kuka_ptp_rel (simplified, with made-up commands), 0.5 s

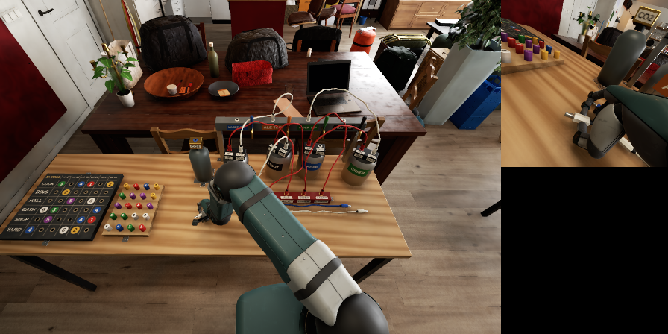R joints -37 75 91 -30 30, 526 388 18, -4 35 -94, 97 23 4, 2, tips 18 34 106, 24 58 108, 7 45 63. Torso joints 801. Base. Camera 18 172 949, 65 -1 -76, -1 -100 0

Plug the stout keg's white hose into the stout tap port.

PTP_REL {A1 -0.08, A2 -2.12, A3 1.89, A4 -0.26, A5 -1.37}
GRIP(0.0)
SET_index({index_x -0.9, index_y -0.6, index_z -1.1})
